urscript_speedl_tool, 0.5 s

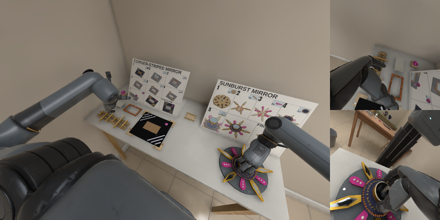R 378 568 167, -1 100 0, -77 -1 -64, 54, tips 16 9 124, 27 80 125, 6 79 125, -13 41 67. L -256 449 468, 32 71 63, 89 -45 6, 96, tips 17 13 122, 29 -106 123, 6 -107 125, -18 -107 121. Base. Camera 613, 0 74 67, 100 0 0

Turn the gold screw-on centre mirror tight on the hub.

speedl(in_tool([0.000, -0.001, 0.007, 0.02, 0.00, 1.92]), a=5) # right
rq_move(168) # right
set_thumb([0.002, 0.026, -0.002]) # right
set_index([-0.002, -0.017, -0.001]) # right
set_middle([0.000, -0.015, -0.003]) # right
set_ring([0.000, 0.000, -0.010]) # right
speedl(in_tool([0.000, 0.000, 0.000, 0.00, 0.00, 0.00]), a=5) # left
rq_move(0) # left
set_thumb([0.000, 0.000, 0.000]) # left
set_index([0.000, 0.000, 0.000]) # left
set_middle([0.000, 0.000, 0.000]) # left
set_ring([0.000, 0.000, 0.000]) # left
set_base([0.000, 0.000, 0.002])
